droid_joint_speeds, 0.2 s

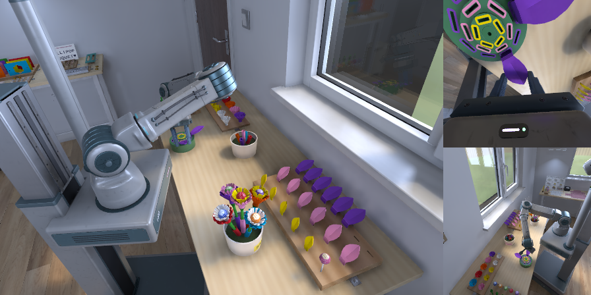R joints -25 74 73 115 -70 90 -130, 197 353 49, 13 -41 -90, 98 -7 17, 44. Torso joints 521. Base. Camera 410 -601 704, -4 81 -59, 100 -1 -9

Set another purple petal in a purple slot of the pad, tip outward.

[-0.08, 0.02, -0.06, -0.08, 0.02, 0.05, 0.00, 0.60, 0.000, 0.000, 0.000, 0.00]
